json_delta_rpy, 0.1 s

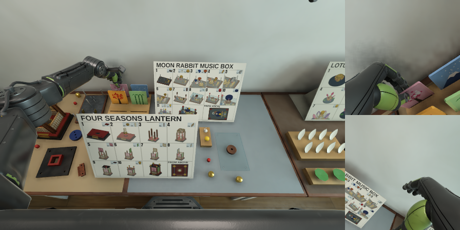R 530 -290 571, -1 0 -100, 100 0 -1, 96, tips 15 -12 123, 21 106 124, 4 106 125, -13 107 122, -28 104 102. L 693 295 111, -1 0 -100, -100 2 1, 0, tips 15 -40 124, 24 -55 125, 6 -55 125, -10 -40 64, -21 -39 57. Base. Head 0 55. Camera 97 0 681, 57 0 -82, 0 -100 0

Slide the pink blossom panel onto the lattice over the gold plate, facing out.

{"right": {"position": {"x": 0.3, "y": 0.0, "z": -0.1}}, "left": {"position": {"x": -0.1, "y": 0.0, "z": 5.2}, "middle": {"middle_x": 0.3, "middle_y": 1.0, "middle_z": -0.5}, "ring": {"ring_x": 0.0, "ring_y": 0.1, "ring_z": -1.1}}}
